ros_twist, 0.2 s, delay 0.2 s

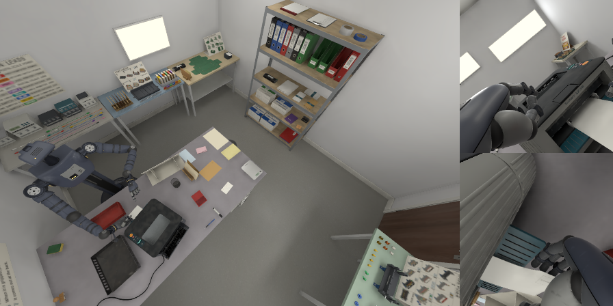R 661 -59 108, 15 99 -3, -10 -1 -99, 51, tips 15 14 124, 21 79 126, 4 80 125, -13 77 122, -28 82 109. L 620 115 227, 52 -26 -82, -73 37 -58, 0, tips 32 -78 94, 29 -110 121, 5 -40 64, -10 -37 59, -22 -37 55. Base. Camera 1481 178 1700, -20 46 -86, 87 49 6

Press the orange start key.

right_twist: {linear: {x: -0.002, y: -0.018, z: -0.001}, angular: {x: 0.00, y: 0.00, z: 0.00}}
right_gripper: {position: 0.052}
right_thumb: {thumb_x: 0.000, thumb_y: 0.000, thumb_z: 0.000}
right_index: {index_x: 0.000, index_y: 0.000, index_z: 0.000}
right_middle: {middle_x: 0.000, middle_y: 0.000, middle_z: 0.000}
right_ring: {ring_x: 0.000, ring_y: 0.000, ring_z: 0.000}
right_little: {little_x: 0.000, little_y: 0.000, little_z: 0.000}
left_twist: {linear: {x: 0.000, y: 0.000, z: 0.000}, angular: {x: 0.00, y: 0.00, z: 0.00}}
left_gripper: {position: 0.000}
left_thumb: {thumb_x: 0.000, thumb_y: 0.000, thumb_z: 0.000}
left_index: {index_x: 0.000, index_y: 0.000, index_z: 0.000}
left_middle: {middle_x: 0.000, middle_y: 0.000, middle_z: 0.000}
left_ring: {ring_x: 0.000, ring_y: 0.000, ring_z: 0.000}
left_little: {little_x: 0.000, little_y: 0.000, little_z: 0.000}
cmd_vel: {linear: {x: 0.000, y: 0.000}, angular: {z: 0.00}}
